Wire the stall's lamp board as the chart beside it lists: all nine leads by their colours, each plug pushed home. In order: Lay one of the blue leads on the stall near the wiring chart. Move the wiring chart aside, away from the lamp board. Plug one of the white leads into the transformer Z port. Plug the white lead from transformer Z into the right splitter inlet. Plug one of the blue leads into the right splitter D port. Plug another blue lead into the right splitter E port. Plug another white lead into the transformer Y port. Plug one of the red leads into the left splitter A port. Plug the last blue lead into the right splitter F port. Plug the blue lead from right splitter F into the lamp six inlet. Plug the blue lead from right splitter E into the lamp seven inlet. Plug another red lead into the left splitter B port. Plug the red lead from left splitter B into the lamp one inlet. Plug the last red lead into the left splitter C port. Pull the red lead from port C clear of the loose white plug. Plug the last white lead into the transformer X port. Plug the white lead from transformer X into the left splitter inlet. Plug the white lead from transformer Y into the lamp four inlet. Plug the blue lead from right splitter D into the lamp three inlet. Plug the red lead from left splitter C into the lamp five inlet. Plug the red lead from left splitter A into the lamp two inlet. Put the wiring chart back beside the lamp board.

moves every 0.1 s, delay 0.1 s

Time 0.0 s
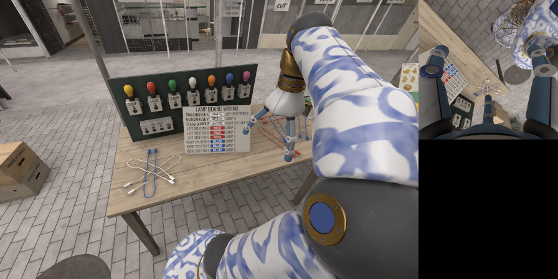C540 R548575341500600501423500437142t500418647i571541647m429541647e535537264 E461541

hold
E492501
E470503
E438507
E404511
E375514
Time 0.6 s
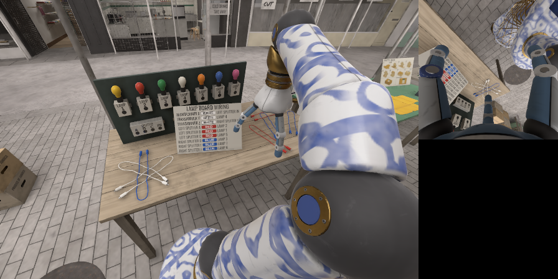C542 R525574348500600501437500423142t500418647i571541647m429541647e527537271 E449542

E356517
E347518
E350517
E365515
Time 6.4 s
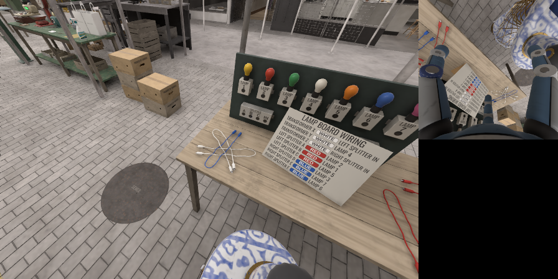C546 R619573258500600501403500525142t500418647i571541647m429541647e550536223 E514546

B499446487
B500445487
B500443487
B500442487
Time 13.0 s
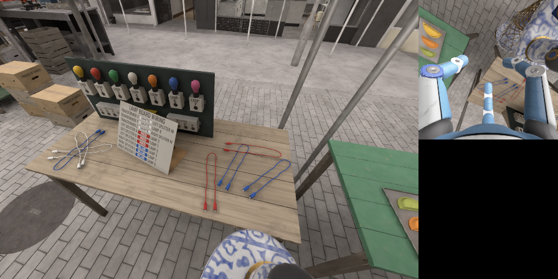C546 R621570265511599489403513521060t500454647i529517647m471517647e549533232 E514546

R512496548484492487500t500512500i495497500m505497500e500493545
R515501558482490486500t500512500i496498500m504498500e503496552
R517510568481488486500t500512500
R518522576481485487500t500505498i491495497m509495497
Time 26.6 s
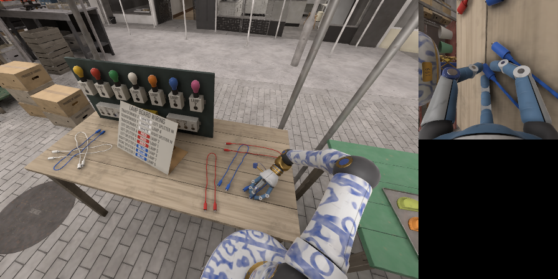C546 R556690341437564456552577537017t500482647i516502645m484501645e600594310 E514546

Rt500500499i495504501m506504501
Ri494504501m501507501
Rt500504498i496505499m505505499
R499502499t500507498i496505499m506504499
R499495499t500506499
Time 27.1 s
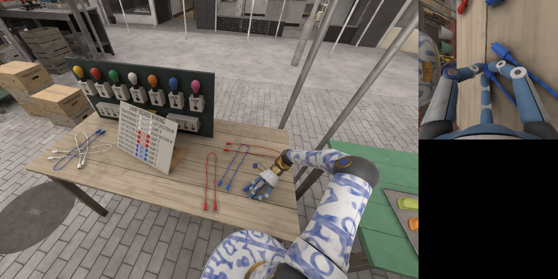C546 R556690340437564456552577537014t500483646i514502645m486501645e600594310 E514546

R500486500i495503499
R500474500m505500498
R500464500m505500498
R500459500
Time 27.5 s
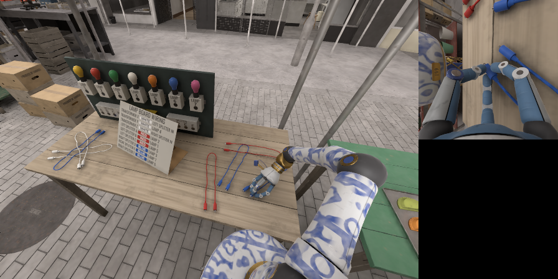C546 R556678340438565456553576538012t500488646i514505646m486505646e599586307 E514546

R500458500i495500498e497475488
R501459500e497477488
R501462500e496479489
R500476500e497487494
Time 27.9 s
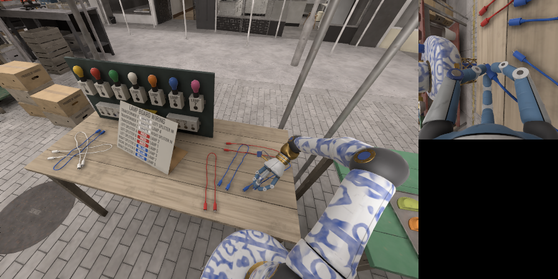C546 R556664340438565456553576538012t500488645i514506646m486506646e597575302 E514546

R500491500
R500499500
hold
hold
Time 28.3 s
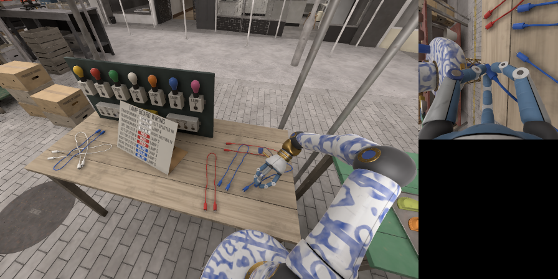C546 R556661340437564456553577537012t500488645i514506646m486506646e597574302 E514546

hold
R500499500
R500493505499502500500
R499478518498509502500
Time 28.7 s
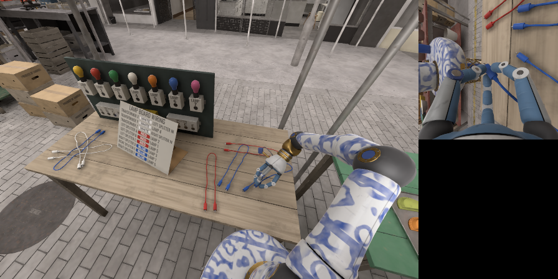C546 R556660341437564456553577536012t500488645i514506646m486506646e597574302 E514546

R499452537498519504500e501493493
R497420553497529507500e500485487
R494386561497536510500e494474481
R489355558498538513500e485461474
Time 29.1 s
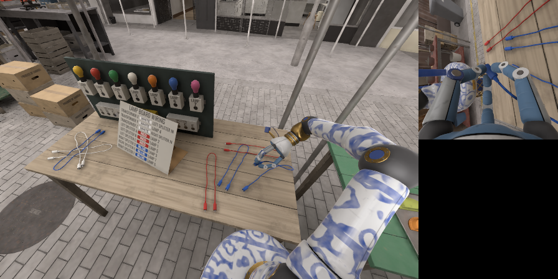C546 R554622365418556487555583509012t500488645i514506646m486506647e595567297 E514546

R481335543499536515500e476453467
R473329520500530516500e469451463
R464335497501521516500
R458346477502513515500
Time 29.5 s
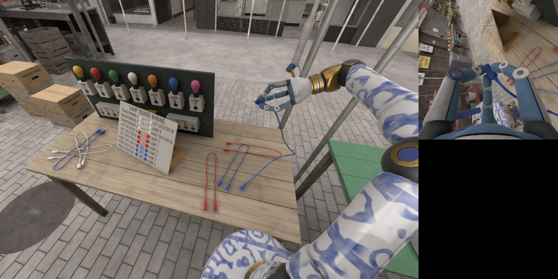C546 R544561373411541518540591492012t500488645i514506646m486506646e582548284 E514546

R454365464503507513500
R457393459503502511500
R468429466502499508500
R483464481
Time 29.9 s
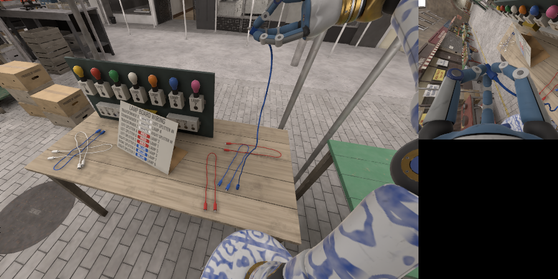C545 R527516358407528525528596493013t500488645i514506646m486506647e570539275 E514546

R495488494500499503500
hold
hold
hold
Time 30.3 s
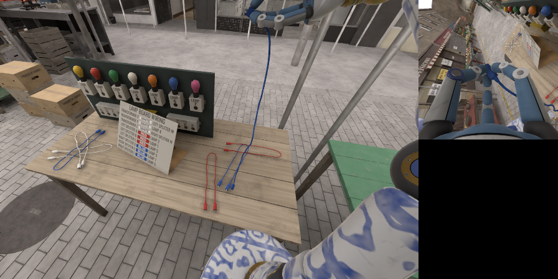C546 R525513357406526524525597493013t500488645i514506646m486506647e569539274 E514546

hold
hold
hold
hold
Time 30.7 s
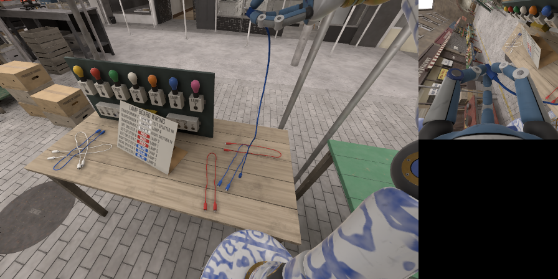C546 R525513357406526524525597493013t500488645i514506646m486506647e569539274 E514546

hold
hold
B498503500
B493508500
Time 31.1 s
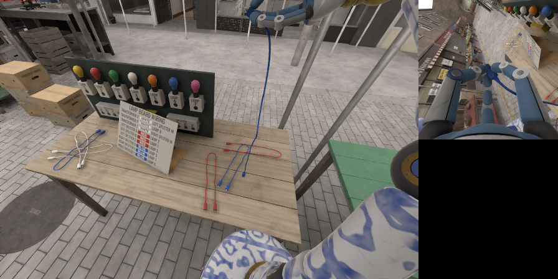C546 R525513357406526524525597493013t500488645i514506646m486506647e569539274 E514546

B488515500
B483521500
B479527500
B476531501
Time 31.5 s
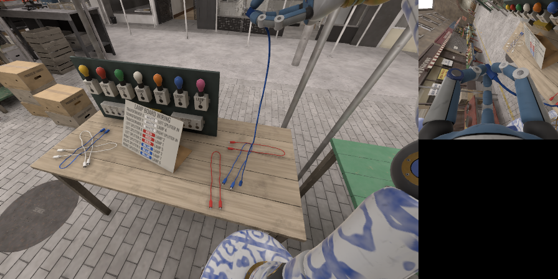C546 R525513357406526524525597493013t500488645i514506646m486506647e569539274 E514546

B474533501
B472535500
B472535500
B473534500
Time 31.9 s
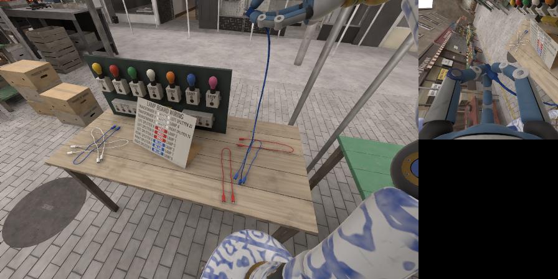C546 R525513357406526524525597494013t500488645i514506646m486506647e569539274 E514546

B475531501
B478527500
B483522500
Ri495498498 B488516500
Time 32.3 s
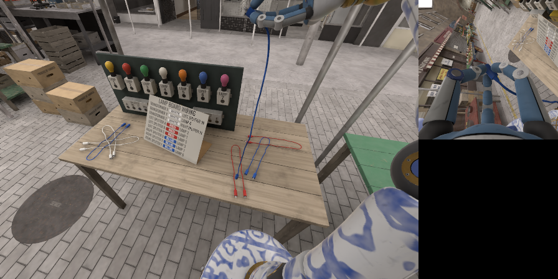C545 R525513357406526524525597494013t500488645i514506646m486506647e570539274 E514546

B493509500
B497504500
B500505500
B501511500
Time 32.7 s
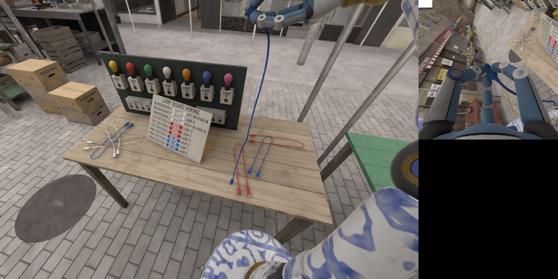C545 R525513357406526524525597494013t500488645i515506646m486506647e569539274 E514546

Ri495499498 B501518500
B501524500
B502529500
B502535500
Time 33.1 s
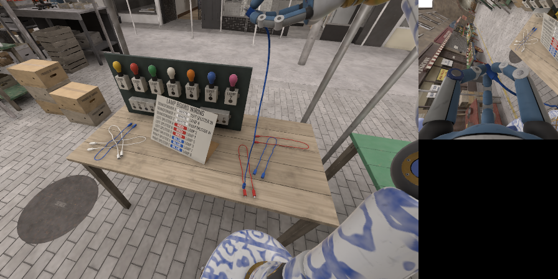C545 R525513357406526524525597494013t500488645i515506646m486506647e569539274 E514546

B503540501
B503545501
B503548500
B503552500
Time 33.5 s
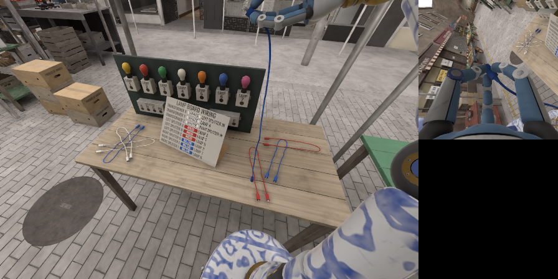C546 R525513357406526524525597493013t500488645i515506646m486506647e569539274 E514546

B503555500
B503557500
Rm505498498 B503558500
B503559500
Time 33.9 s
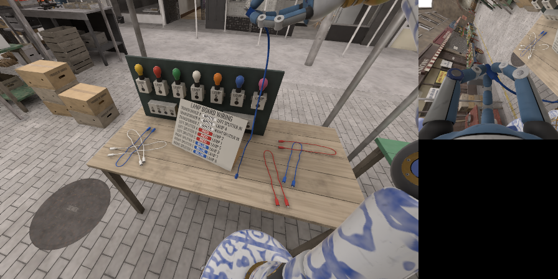C546 R525513357406526524525597494013t500488645i515506646m486506647e569539274 E514546

B504559500
Rm505499498 B504558500
B503556500
B503553500
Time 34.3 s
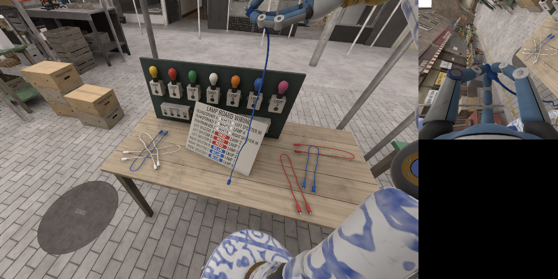C546 R525513357406526524525597493013t500488645i515506646m486506647e569539274 E514546

B503550500
B503547500
B502543501
B502538501
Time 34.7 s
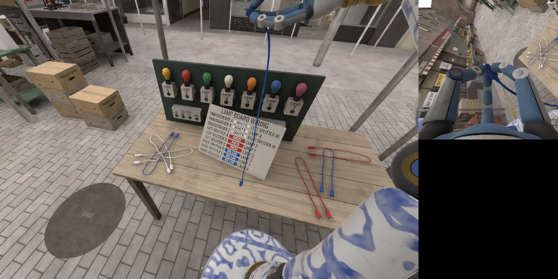C546 R525513357406526524525597493013t500488645i515506646m486506647e569539274 E514546

B502532500
B502526500
B501520500
B500514500
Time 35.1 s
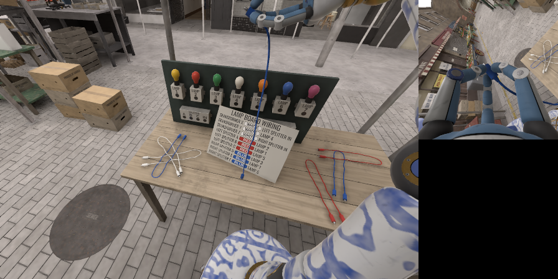C546 R525513357406526524525597493013t500488645i515506646m486506647e569539274 E514546

B500508500
hold
hold
hold
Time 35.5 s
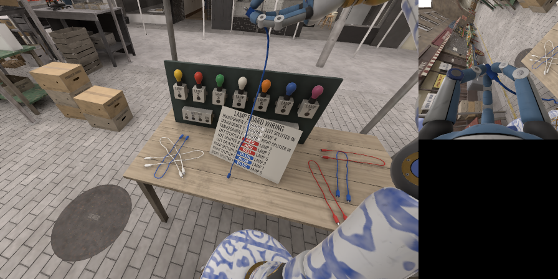C546 R525513357406526524525597493013t500488645i515506646m486506647e569539274 E514546

hold
hold
hold
hold
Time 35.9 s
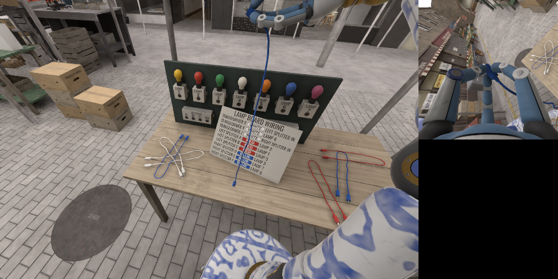C546 R525513357406526524525597493013t500488645i515506646m486506647e569539274 E514546

hold
hold
hold
hold
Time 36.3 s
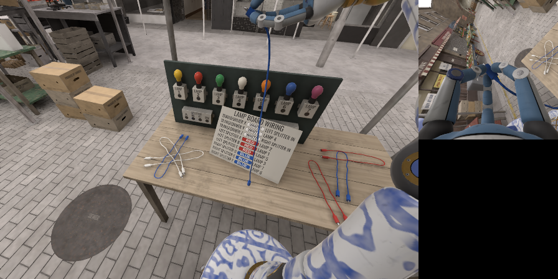C546 R525513357406526524525597493013t500488645i515506646m486506647e569539274 E514546

hold
hold
hold
hold
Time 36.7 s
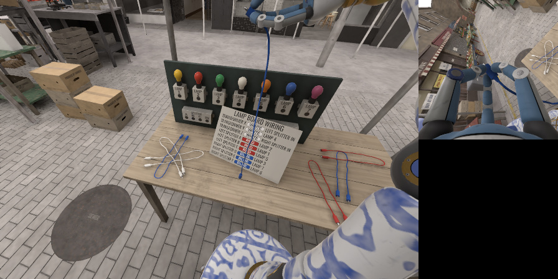C546 R525513357406526524525597494013t500488645i515506646m486506647e569539274 E514546

hold
R502508500500500499500
R503517501499500497500t500501499i494498497m506498497
R504521501499500497500
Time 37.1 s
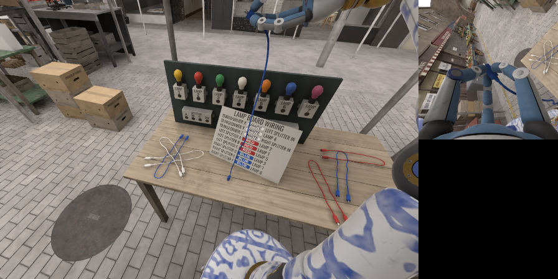C546 R526516357407528524527596493013t500488645i514506646m486506646e569538273 E514546

R504521501499500497500
R505521501499500496500
R506522501499500496500i494498498
R514526497500500496500
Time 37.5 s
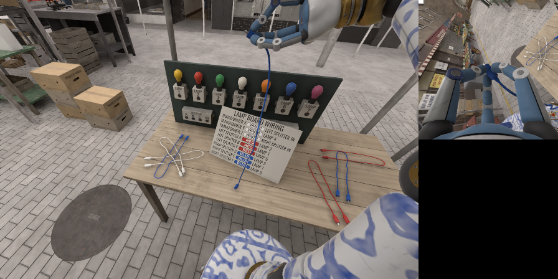C546 R529527357408532523531595492012t500488645i514506646m487505646e568537270 E514546

R522530493500500496500
R528532490499500496500
R528533490499500496500
R527533491499500496500
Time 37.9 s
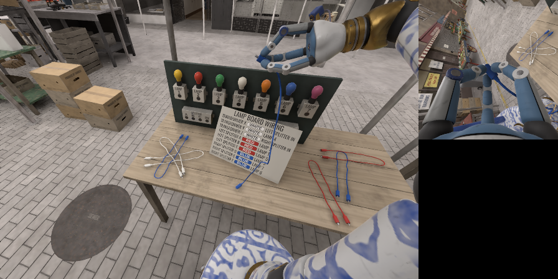C546 R540541353410537524536593491012t500488645i514506646m487505646e568536265 E514546

R528534491499500496500
R531536490499500496500i493498497
R532539488499500496500
R533541487498500496500
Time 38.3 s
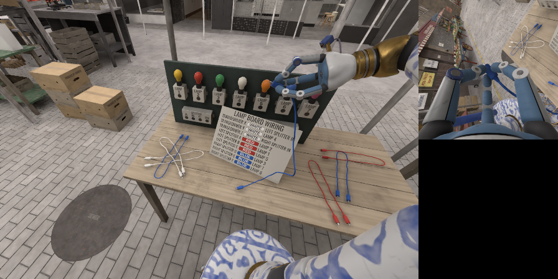C546 R551554350412541524539591490012t500488645i514506646m487505646e570536263 E514546

R533541487498499496500
R533541488499499496500e518506496
R533541488499500496500
R532538487499500496500
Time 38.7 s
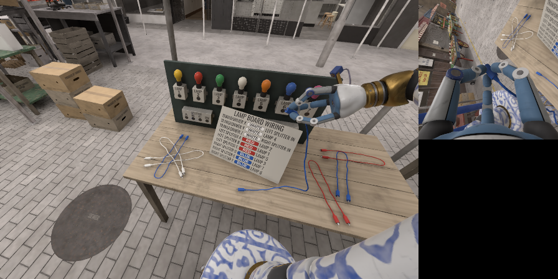C546 R565572344413545522543589489012t500488645i514506646m487505646e577539261 E514546

R531535486499500496500
R531534486499500497500t500501500
R531534486499500497500
R532534486499500497500
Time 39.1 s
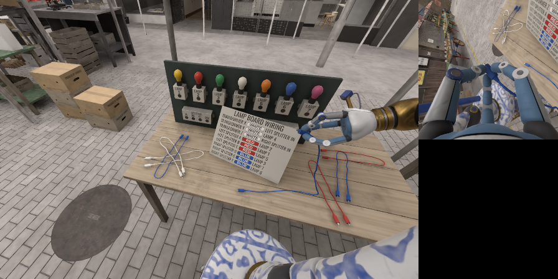C546 R578587338415548522547588488012t500488645i514506646m487505646e584542261 E514546

R531534486499500496500
R531533486
R527534487499500497500
R509539493499500496500e512508498
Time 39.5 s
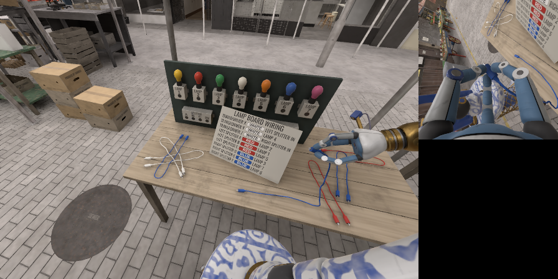C546 R591601333417551522549586487012t500488645i514506646m487505646e592547260 E514546

R488544500499500496500
R476546504499500496500
R475547505499500496500
R476547504499500495500
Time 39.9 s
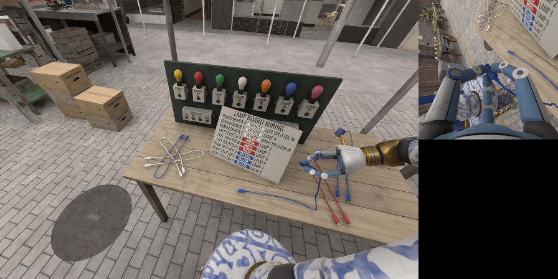C546 R584621333419555520553584486012t500488645i514506646m487505646e594549261 E514546

R476546504499501495500
R475541505499501496500e506506507
R474537507499500497500
R474535507499500497500
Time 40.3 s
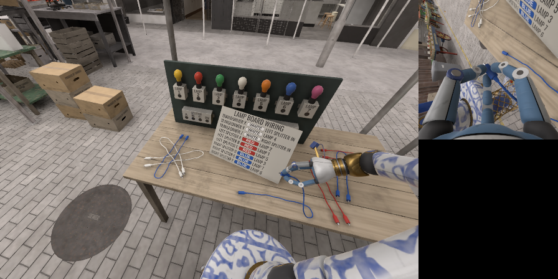C546 R572641336422559519557581485012t500488645i514506646m486505646e597552265 E514546

R473535507500501496500
R474534507500501496500m506499498
R474534507499500497500
R474535508499500497500
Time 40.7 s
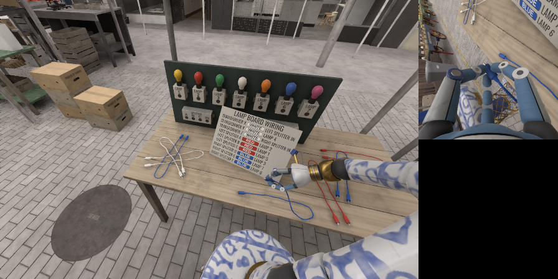C546 R563654339424562519560579485012t500488645i514506646m486505646e600556272 E514546

R474536508
R473537508500501497500
R472539508e513527522
R471540508
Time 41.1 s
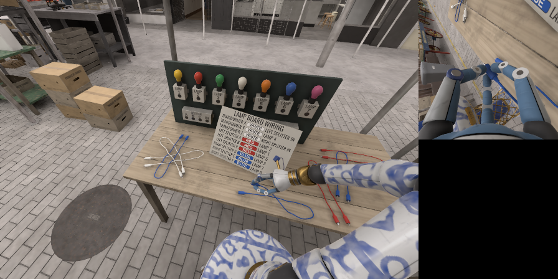C546 R552670342426564519562577484012t500488645i514506646m486505646e605565281 E514546

R474540508
R482536506
R492530503
R499522500
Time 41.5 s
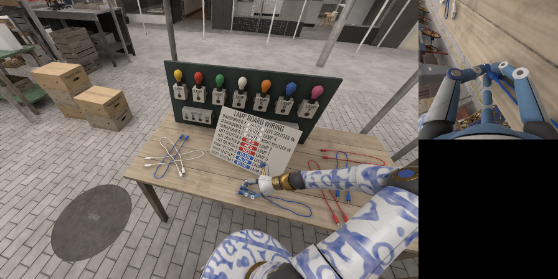C546 R544686345426564519562577484011t500488645i514505646m487503646e609579290 E514546

R500515499i495498498m505499498
R500509500i498501499m500504501
Rt500501499i499502500m496506503
Rt500501499i499502500m496510504
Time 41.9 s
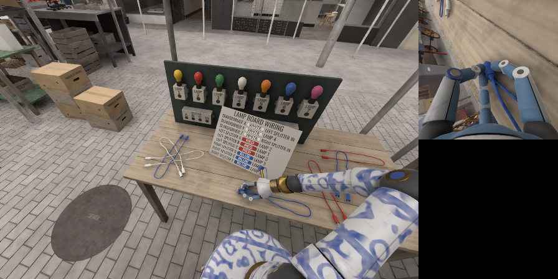C546 R544689345426564519562577484014t500485646i517505647m488495642e610582291 E514546

Rt500500499i500502500m495512505
R500502500500500500500t500499499m495512504
Rt500495499i503504499m490516505
Rt500489500i507507499m485520505
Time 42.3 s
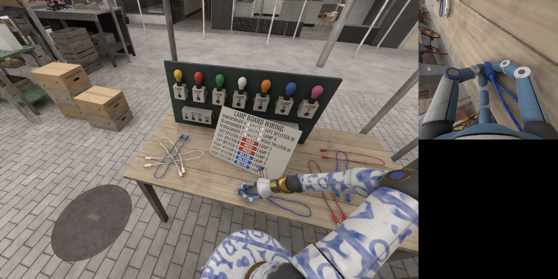C546 R544689344425564519562577484017t500483645i518507647m487495641e610582291 E514546

R500502501t500490501m484523506
Rt500494501i503504500m485525507
R501501501t500499501i502503501m486526507
R504495501i501503501m489527507
